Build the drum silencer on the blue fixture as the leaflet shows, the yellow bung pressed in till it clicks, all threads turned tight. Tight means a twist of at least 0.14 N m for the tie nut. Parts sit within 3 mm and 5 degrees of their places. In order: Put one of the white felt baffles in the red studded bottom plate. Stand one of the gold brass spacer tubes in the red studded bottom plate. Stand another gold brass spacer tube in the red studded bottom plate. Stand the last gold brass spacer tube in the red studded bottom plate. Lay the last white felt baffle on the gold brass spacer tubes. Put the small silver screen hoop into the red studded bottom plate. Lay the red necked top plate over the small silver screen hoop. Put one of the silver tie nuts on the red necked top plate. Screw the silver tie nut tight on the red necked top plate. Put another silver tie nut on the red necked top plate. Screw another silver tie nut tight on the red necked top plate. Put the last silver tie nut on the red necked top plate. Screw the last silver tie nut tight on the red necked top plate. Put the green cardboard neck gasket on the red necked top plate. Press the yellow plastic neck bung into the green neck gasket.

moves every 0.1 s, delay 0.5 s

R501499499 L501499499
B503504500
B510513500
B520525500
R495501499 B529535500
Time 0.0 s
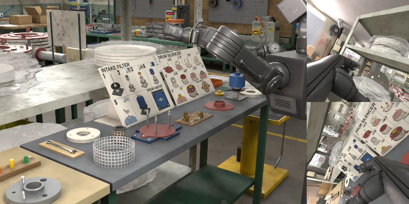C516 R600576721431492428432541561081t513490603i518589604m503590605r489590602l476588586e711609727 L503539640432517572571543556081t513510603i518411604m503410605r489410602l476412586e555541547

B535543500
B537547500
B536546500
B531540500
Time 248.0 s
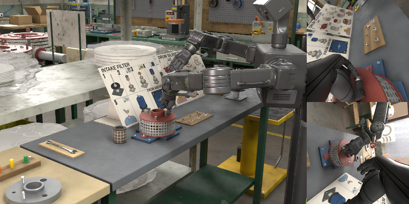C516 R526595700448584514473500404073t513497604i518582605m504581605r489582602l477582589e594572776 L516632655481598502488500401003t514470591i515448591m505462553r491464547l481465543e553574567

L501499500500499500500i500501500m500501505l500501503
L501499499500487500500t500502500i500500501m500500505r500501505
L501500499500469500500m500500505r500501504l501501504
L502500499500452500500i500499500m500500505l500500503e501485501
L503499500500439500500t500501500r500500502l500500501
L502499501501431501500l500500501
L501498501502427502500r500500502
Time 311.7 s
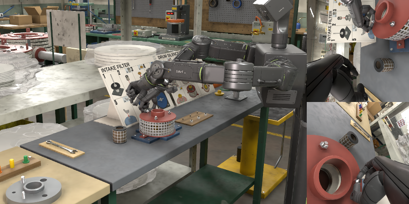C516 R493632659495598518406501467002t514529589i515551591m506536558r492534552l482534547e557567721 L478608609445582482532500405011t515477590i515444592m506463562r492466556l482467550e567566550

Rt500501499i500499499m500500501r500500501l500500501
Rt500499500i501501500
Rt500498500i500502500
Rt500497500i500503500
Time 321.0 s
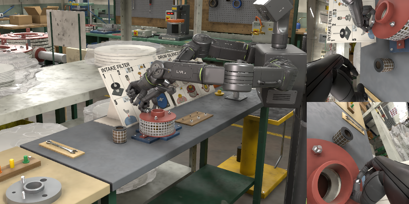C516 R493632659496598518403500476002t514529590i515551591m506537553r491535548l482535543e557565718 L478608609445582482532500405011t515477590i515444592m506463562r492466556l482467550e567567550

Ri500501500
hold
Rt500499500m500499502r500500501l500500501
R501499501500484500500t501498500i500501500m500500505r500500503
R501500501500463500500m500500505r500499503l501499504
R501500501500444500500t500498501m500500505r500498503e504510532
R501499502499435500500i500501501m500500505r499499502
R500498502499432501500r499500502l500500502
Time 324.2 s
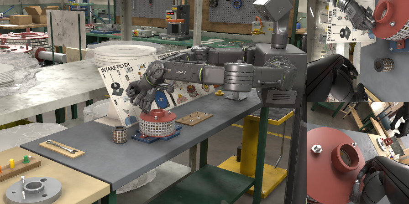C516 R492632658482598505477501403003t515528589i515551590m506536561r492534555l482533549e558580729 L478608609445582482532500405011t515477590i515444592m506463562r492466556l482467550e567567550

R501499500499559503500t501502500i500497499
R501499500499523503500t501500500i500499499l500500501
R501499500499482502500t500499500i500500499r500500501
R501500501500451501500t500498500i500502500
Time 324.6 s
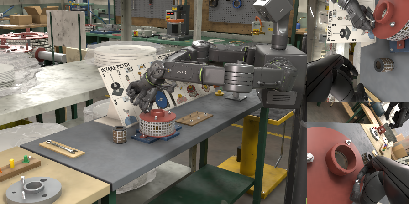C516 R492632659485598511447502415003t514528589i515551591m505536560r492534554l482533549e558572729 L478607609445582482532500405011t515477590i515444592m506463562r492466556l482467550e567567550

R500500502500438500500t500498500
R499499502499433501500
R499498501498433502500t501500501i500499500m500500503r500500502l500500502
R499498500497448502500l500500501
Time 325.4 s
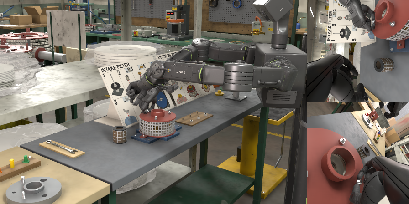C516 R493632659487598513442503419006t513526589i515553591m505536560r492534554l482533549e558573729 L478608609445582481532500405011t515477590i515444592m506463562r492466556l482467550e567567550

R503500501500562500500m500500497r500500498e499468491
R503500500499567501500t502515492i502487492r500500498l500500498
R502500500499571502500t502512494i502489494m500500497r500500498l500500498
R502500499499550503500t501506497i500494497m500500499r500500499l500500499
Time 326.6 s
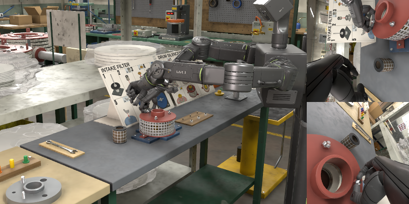C516 R493632659492598517413501452004t513528590i515551592m506536557r492534551l482533546e558569724 L478608609445582482532500405011t515477590i515444592m506463562r492466556l482467550e567566550

R501499501498511501500t500501499i500498499m500500501r500500501l500500501
R502499501500538500500t501508496i502492497m500500499r500500499l500500499e501472503
R502499501500556500500t502515492i503487493m500500498r500500498l500500498
R502500500499564501500t502516492i503486492
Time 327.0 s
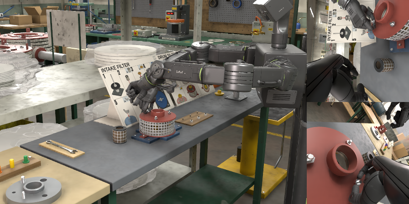C516 R493632659484598510461503408007t514525590i515553591m506536559r492534553l482533548e558577729 L478608609445582481532500405011t515477590i515444592m506463562r492466556l482467550e567566550

R502500500499568501500t502515492i503486493m500500497r500500498l501501498e497467472
R502500500499568502500t502512494i502489494r500500498l501500499
R501499500499538502500t502505498i501495498m500500499r500500499
R501499500499497502500t502499500i500501500m500500502r500500501l500500501
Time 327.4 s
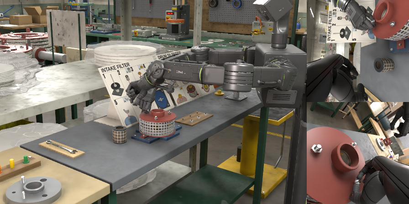C516 R492632659483598507467501406003t514527590i515550590m506536561r492534554l482533549e558578730 L478608609445582482532500405011t515477590i515444592m506463562r492466556l482467550e567566550

R501499501500461501500t502498500e503509520
R501500502500441501500t501497500i499503500
R500499502499434501500
R499499501498432501500i500501500
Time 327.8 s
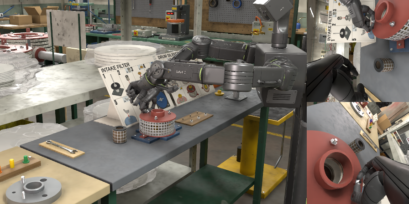C516 R493632659492598517415502448002t512528590i515550591m506536558r492534551l483533546e558567724 L478608609445582481532500405011t515477590i515444592m506463562r492466556l482467550e567566550

R499498501497441502500t501500501i500501501m500500503r499500503l500499503
R500499501497460502500t502506499i501495499m500500502r499500502l500499502
R501499500498489501500t501501501i500499501m500500502r500500502l500500502
R501499501499520501500t500503499i500497499e501482502 Le498499502
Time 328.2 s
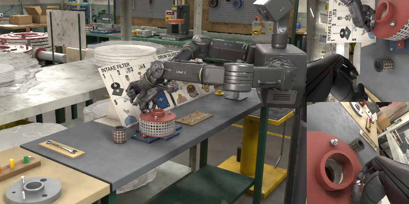C516 R493632659489598515424502435005t514527590i515552591m506536559r492534552l482533547e558568726 L478608609445582482532500405011t515477590i515444592m506463562r492466556l482467550e567567550

R502499501500544500500t501510495i501492495m500500499r500500499l500501499
R502499501500558500500t502517491i503485491m500500497r500500497l501500498e500461493
R503499500499563500500t502515492i503486492l501500498
R503499499499567501500m500500497r500500498l501500498
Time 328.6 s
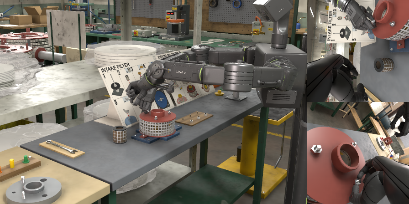C516 R492632658482598505477501403005t514526590i515552591m506536561r491534554l482533549e558580729 L478608609445582482532500405011t515477590i515444592m506463562r492466556l482467550e567567550

R502499499499567502500t502513493i502487493m500500497r500500498l500500498
R502499499499552503500t502511494i502489494r500500498l500500498
R502498499500532503500t502509496i500490495m500500497r500500498l500500498
Rt503507497i497493496r500500498
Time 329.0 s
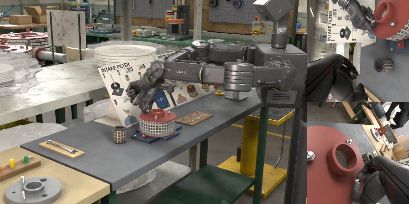C516 R492632659485598511449502414002t514529590i515550591m506536560r492534554l482533549e558572729 L478607609445582482532500405011t515477590i515444592m506463562r492466556l482467550e567566550

Rt503505498i500494497m500500498r500500498l500500498
Rt503504498i500496497m500501498r500501498l500501498
R501499500t502503498i500497498
Rt501502499i500498499m500501500r500501500l500501500
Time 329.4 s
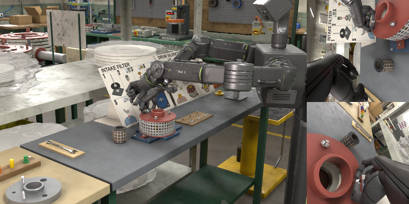C516 R493632659495598517407501464001t513529590i519550591m506536557r492534551l482533546e557567721 L478608609445582481532500405011t515477590i515444592m506463562r492466556l482467550e567566550

Rt500501500i500499500m500500501r500500501l500500501
Rt499500500i500501500m500499501r500499501l500499501
R501500501t500499500i500502500
Rt500498500i500502500
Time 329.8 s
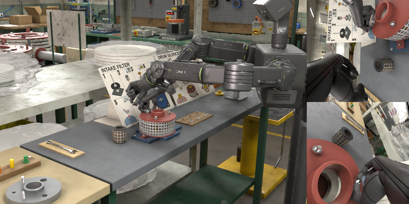C516 R493632659495598518403500477002t514529590i515550591m506537554r492534548l482534544e557566718 L478608609445582481532500405011t515477590i515444592m506463562r492466556l482467550e567566550

Rt500497500i500503500
Rt500497500
Rm500500501
R502499501500497500500m500500504r500500503l501499502
R501500501500480500500m500500505
R501500501500460500500t501500500m500500505r500499503l500500504e504505526
R501500501499444500500m499500504r500500502
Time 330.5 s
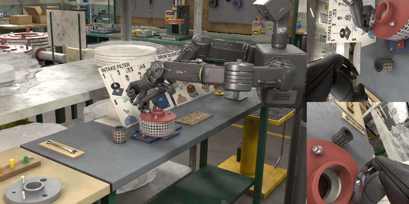C516 R493632659495598519403500477006t514526590i515553591m506536554r492534549l482533544e557566718 L478608609445582482532500405011t515477590i515444592m506463562r492466556l482467550e567566550

R501499502499436500500
R500499502499434500500i499501501r500500501l500500502
R499499501498434501500t500501500i499499501r499501503
R499499500497448502500t500505501i500496501
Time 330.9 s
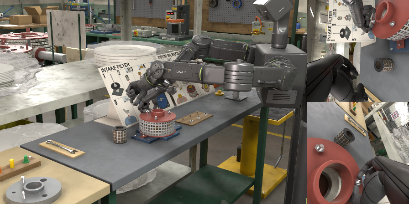C516 R493632659494598518405500468008t514524590i515554591m506536559r492533551l482532546e557567719 L478608609445582482532500405011t515477590i515444592m506463562r492466556l482467550e567566550

R500499501497467501500t500505500i501495500
Ri501495500
Rt500497500i501495500
Rt500504497i501493496r500500499l501500499
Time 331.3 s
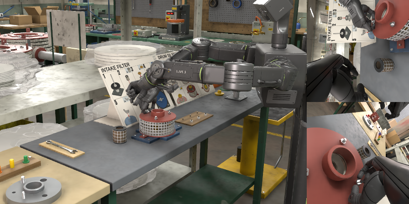C516 R493633659486598513444503417008t515524590i515554591m505536562r492533553l482533549e558571728 L478607609445582482532500405011t515477590i515444592m506463562r492466556l482467550e567566550

Rt502514492i503485490m500500498r500500497l501500498
Rt503522485i505480483m501500497
Rt503522485i505480483r500500498l501500498
R501499501500507500500t503524484i505478482m500500497r500500498l501500498
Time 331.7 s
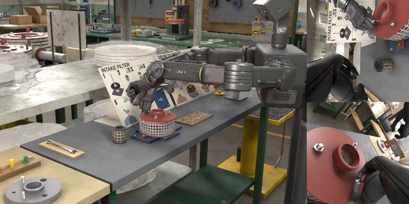C516 R492632659482598505477500403003t515528591i515550592m505536562r491534556l482533550e558580729 L478608609445582482532500405011t515477590i515444592m506463562r492466556l482467550e567566550

R501500501500515500500r500500498
R500500501500523501500i505477482m500500497r500500498l500500498e501482502
R500500502500527501500r500500498l500500498
R500500502499528501500
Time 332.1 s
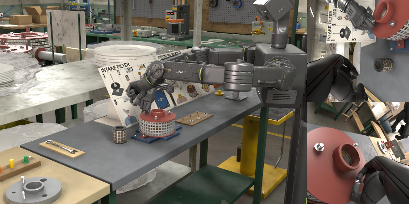C516 R492632658482598504478500403002t515528590i515549592m505536559r491534553l482533548e558580729 L478608609445582482532500405011t515477590i515444592m506463562r492466556l482467550e567566550

R500500502499529500500m500500498r500500498l500501498
R500500502499529500500e499479490
R500500502500529500500
R501500502500529500500m500501499r500501499l500501499
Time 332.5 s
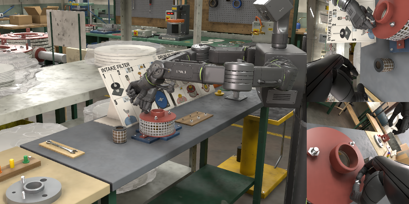C516 R492632658483598507463500407002t514528590i516549592m505536556r492534551l482533546e558578730 L478607609445582482532500405011t515477590i515444592m506463562r492466556l482467550e567566550

R501500502500529500500
R501500502500523500500
hold
Rt504523483m500501499r500501499
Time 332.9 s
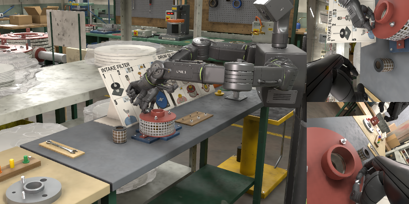C516 R492632659485598512437500422002t514528591i516549592m505536554r492534549l482534544e558571729 L478608609445582482532500405011t515477590i515444592m506463562r492466556l482467550e567566550

hold
hold
hold
Rt504521487i504480485r500501499
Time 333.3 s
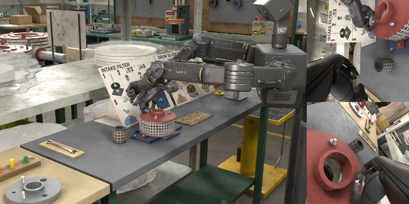C516 R492632659489598516418500443002t514528591i516549592m505537553r492534548l482535543e558566725 L478608609445582482532500405011t515477590i515444592m506463562r492466556l482467550e567566550

R502500502500497500500t501510495i501490495r500501500
R502500501500480500500t500499500i500500501r500499500
R502500501500461500500i500501500r500499500
R502501501499446500500t500498500i500502500
R501500500499437500500t500497500i500502500
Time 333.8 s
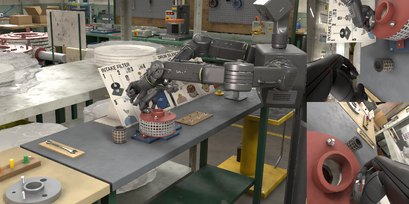C516 R492632659490598516416500446003t514528591i516549592m505538552r492535547l482535543e558566724 L478608609445582482532500405011t515477590i515444592m506463562r492466556l482467550e567566550

R500500500498433501500t500495500i500504500m500500501r500500501
R500500500498432501500t500503500i500499500m500499510r500499508l501498507
R501500500496446501500i500499500
R503500499496465500500i500499500m500499507
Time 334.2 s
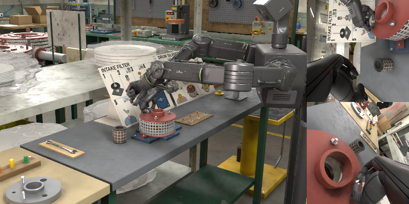C516 R493632659488598515425501434004t514528591i515550593m505538552r492535547l482535543e558567726 L478608609445582482532500405011t515477590i515444592m506463562r492466556l482467550e567566550

Rt501503500l500500502
Rt501500499i500497499
Rt502510494i502488494m500500498r500500499l500500499
Rt503519487i504481487m500500497r500500497l500500498
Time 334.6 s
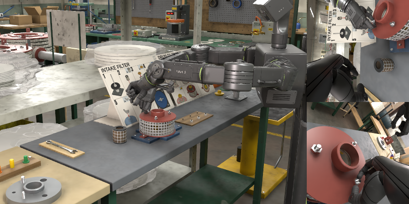C516 R492632659482598507481503402008t514525591i515553592m506537555r492534550l482534545e558580728 L478608609445582482532500405011t515477590i515444592m506463562r492466556l482467550e567566550

Rt504522484i505479484
Rm500500497r500500498l501500498
R501499500500508501500t504523484i505478484r500500498l501500498e501496505
R501499500500519501500m500500497r500500498
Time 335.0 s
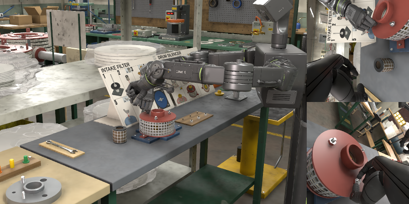C516 R492632658482598498510500401003t514528591i515552592m506536562r492534555l482533550e557584723 L478608609445582482532500405011t515477590i515444592m506463562r492466556l482467550e567566550

R500499501500528501500r500500498l500500498
R500500502500533500500e503481517 Le498501502
R500500502499535500500m500500498r500500498l500500498
R500500502499536500500
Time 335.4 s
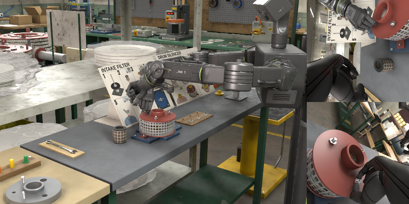C516 R492633658482598498511500401002t515529590i515550591m506536559r492534552l482533548e557584723 L478608609445582482532500405011t515477590i515444592m506463562r492466556l482467550e567566550

R500500502499536500500
R501500502499536500500m500501498r499501499l500501499
R501500502499536500500
R501500502499536500500e500471486
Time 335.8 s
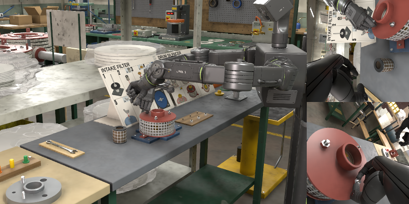C516 R492632658481598503488501401002t514529591i515550592m506536556r492534550l483533546e558581727 L478607609445582482532500405011t515477590i515444592m506463562r492466556l482467550e567566550

R501499502499528501500
Rt505524483i505478483r500501499l500501499
hold
R501500501500504500500
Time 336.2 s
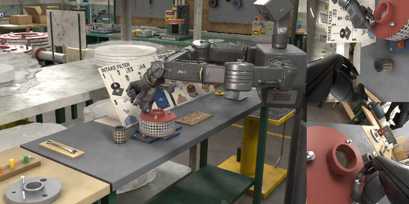C516 R492632659484598509452500412002t514529591i515550592m506537554r492534549l482533544e558572729 L478607609445582482532500405011t515477590i515444592m506463562r492466556l482467550e567566550

hold
hold
hold
Rt506521486i504481486
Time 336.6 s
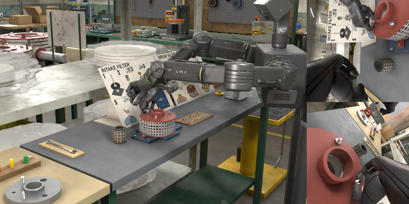C516 R492632659487598513428500431002t513529591i515550592m506537553r491535548l482534543e558565726 L478608608445582482532500405011t515477590i515444592m506463562r492466556l482467550e567566550

R500500502t502510495i501491495
Rt500499500i500500501
Ri500501500
Rt500498500i500503500
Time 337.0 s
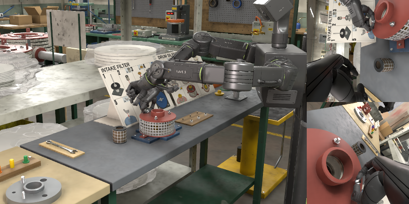C516 R492632659487598514426500433002t512529591i515550592m506537553r491535547l482535543e558564725 L478608609445582482532500405011t515477590i515444592m506463562r492466556l482467550e567566550

Rt500497500i500503500
Rt500494500i500505500
R502499500t501496500i499505500m500499504r500498502l501498502
Rt502498500i499505500m500500505r500499505l500499505
Rm500500505r500499504l500499503
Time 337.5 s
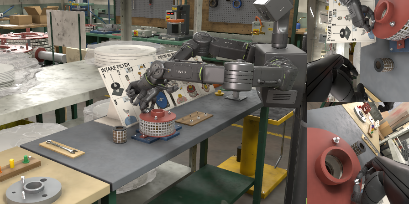C516 R492632659487598514425500433004t512528591i515551592m506537553r491535547l482535543e558564725 L478608609445582482532500405011t515477590i515444592m506463562r492466556l482467550e567566550

Ri499500500m500500505l500500502
R502499500i500499500m500500504r500500502l500500501
R503499499t500501500i500498500m500500503
Rr500500502l500500501
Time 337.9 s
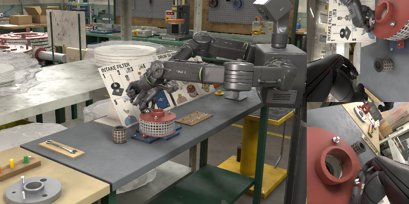C516 R492632659487598514425500433011t513523591i515556592m506537555r492534548l482533544e558564725 L478608609445582482532500405011t515477590i515444592m506463562r492466556l482467550e567566550

Rr500500502l500500501
Rl500500501
Rr500500502l501500501
Rr500500501l501500501
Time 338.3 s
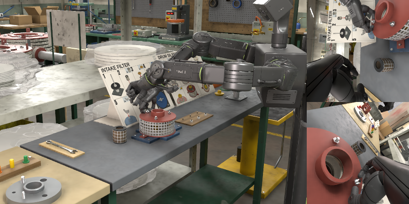C516 R492632659487598514425500433012t514523591i514557592m506537561r492534552l482533547e558564725 L478608609445582482532500405011t515477590i515444592m506463562r492466556l482467550e567566550

hold
Ri500499500l500500501
Rt501502499i501497499
R501500501500499500500t500500499i500499500
R501500501500490500500
R501500501500479500500
R501499501500469500500
R501499502500465500500t500501500i500498500
R501499502499471500500t500504500i500495500
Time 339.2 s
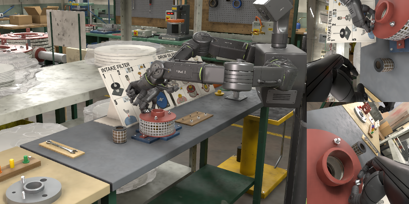C516 R493632659487598514425500433009t514524591i515555591m506537562r492534555l482533550e558564725 L478608609445582482532500405011t515477590i515444592m506463562r492466556l482467550e567566550

Ri501495500
R501500501499491501500i501495500
Rt500502500i500500499
Rt500500499i500497499
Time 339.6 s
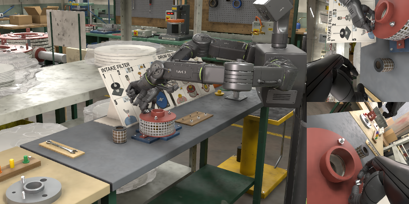C516 R493632659486598512437500422009t514524590i515554592m506537562r492534555l482533550e558567727 L478608609445582482532500405011t515477590i515444592m506463562r492466556l482467550e567566550

Rt501510495i502489494m500500499r500500498l500500499
Rt503518489i504481487m500500497l500500498
Rt503522486i505478483r500500497l501500498
R501499501500507500500m500500497l501501498
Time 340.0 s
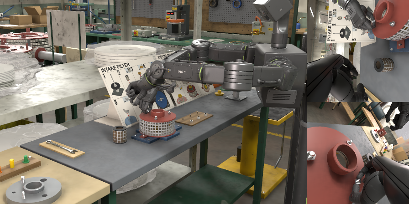C516 R492632659483598508458500409004t514527590i515550592m506537562r492534555l482533550e558573730 L478608609445582482532500405011t515477590i515444592m506463562r492466556l482467550e567566550

R501499501500516500500t503523485i505477482m500500497r500500498l501501498
R501499502500524500500t504523485r500500498l500500498e500475490
R501500502500529500500t504523484m500500497r500500498l500500498
R500500503500530500500
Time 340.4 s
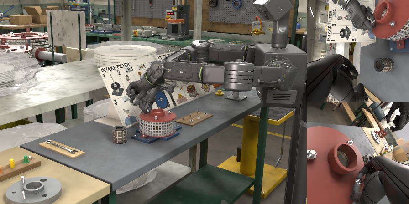C516 R492633659483598507459500409003t514528590i516549591m506537560r492534554l482533548e558573730 L478608609445582482532500405011t515477590i515444592m506463562r492466556l482467550e567566550

R500500503500530500500m500500498r500500498l500500498e499490488
R500500504500524500500
Rt507523483m500501498r500501498l500501498
hold
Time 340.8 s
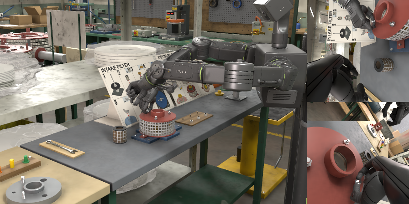C516 R492632659484598510448500414002t513528590i516549592m506537557r492534551l482534546e558570729 L478608609445582482532500405011t515477590i515444592m506463562r492466556l482467550e567566550

hold
hold
Rr500501499
Rt508521486i504479485
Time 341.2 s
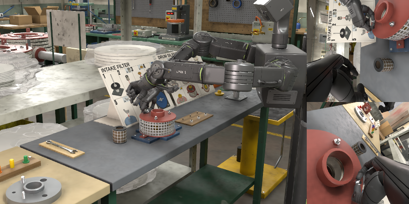C516 R493632659488598514424500435002t511528591i516549592m506537554r492534549l482534544e558564725 L478608608445582482532500405011t515477590i515444592m506463562r492466556l482467550e567566550

R500500504t503510495i501490495
Rt500499500i500500501r500499501
Ri500501500
R501500503499501500500t500497500i500502499
R501500502t500497500i500503499
Rt500495500i500504500
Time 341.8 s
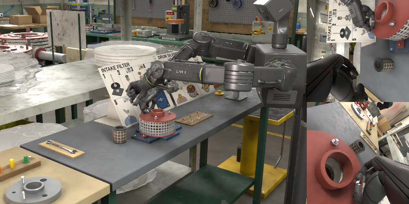C516 R493632659488598515422500438003t511528591i516549592m506538553r492535547l482535543e558564724 L478608608445582482532500405011t515477590i515444592m506463562r492466556l482467550e567566550

Rt502496500i499505500m500499504r500500503l501498502
Ri499505500m500498506l500498505
Rt502499500i498503500m500499506l500499503
Rt502500500i499500500m500500505r500500504l500500502
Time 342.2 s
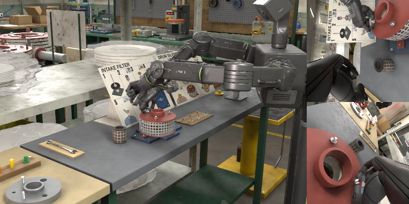C516 R492632660489598515421500439006t511527591i516552592m506538553r492534548l482535543e558564725 L478608609445582482532500405011t515477590i515444592m506463562r492466556l482467550e567566550

R502498500m500500504l500500501
R503497499r500500504
Ri500499500l500500501
Rl500500501
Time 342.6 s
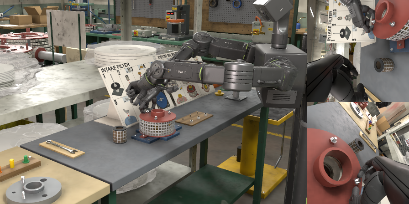C516 R492632660489598515421500439012t512522590i515557592m506536557r492534551l482533546e558564725 L478608609445582482532500405011t515477590i515444592m506463562r492466556l482467550e567566550

Rl500500501
Rl501500502
hold
hold
